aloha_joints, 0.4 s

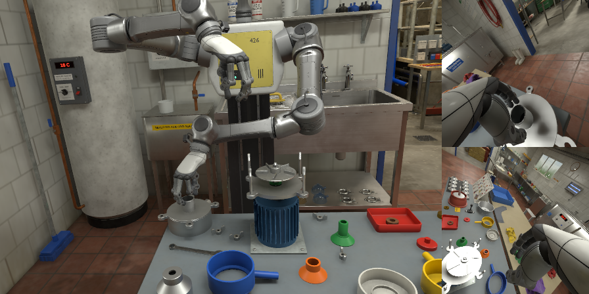R joints 89 50 -70 110 77 -62 39, 654 -14 462, 0 0 -100, 71 71 0, 33, tips 15 26 134, 26 75 135, 7 75 135, -11 44 71. L joints 57 8 -88 94 17 -74 80, 511 -198 108, 0 0 -100, -89 46 0, 53, tips 13 -16 134, 25 -85 135, 7 -86 135, -11 -43 72. Torso joints 823. Base. Camera 1456 42 602, -94 -12 -32, -10 99 -7
[0.989, 0.131, -1.533, 1.638, 0.304, -1.284, 1.405, 0.52, 0.013, -0.016, 0.134, 0.025, -0.085, 0.135, 0.007, -0.086, 0.135, -0.011, -0.043, 0.072, 1.550, 0.871, -1.221, 1.923, 1.340, -1.074, 0.684, 0.31, 0.015, 0.026, 0.134, 0.026, 0.075, 0.135, 0.007, 0.075, 0.135, -0.011, 0.044, 0.071, 0.823, 0.000, 0.000, 0.000]

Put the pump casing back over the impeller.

[0.953, 0.115, -1.562, 1.571, 0.264, -1.227, 1.412, 0.52, 0.013, -0.016, 0.134, 0.025, -0.085, 0.135, 0.007, -0.086, 0.135, -0.011, -0.043, 0.071, 1.549, 0.871, -1.221, 1.924, 1.339, -1.074, 0.684, 0.32, 0.014, 0.026, 0.134, 0.025, 0.075, 0.135, 0.007, 0.075, 0.136, -0.011, 0.044, 0.072, 0.823, 0.000, 0.000, 0.000]
